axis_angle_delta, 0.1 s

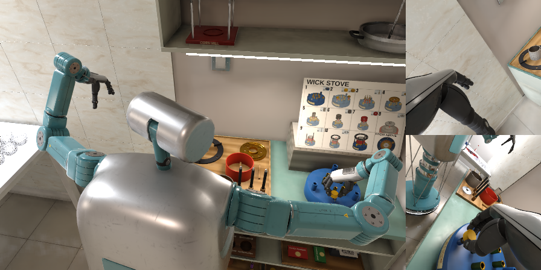R 432 -511 106, 0 0 -100, 14 99 0, 19, tips 14 31 124, 24 65 125, 6 65 125. L 432 449 357, 0 0 -100, -100 0 0, 96, tips 15 12 123, 21 -106 124, 4 -106 125. Base. Camera -368 -271 940, 74 26 -62, 32 -95 -2

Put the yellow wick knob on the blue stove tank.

right position: 0.0 0.0 -0.6; gripper: 0.4; thumb: 0.3 2.6 -1.1; index: -0.2 -1.3 -0.4; middle: 0.0 -1.3 -0.6
base: 0.0 0.0 0.0
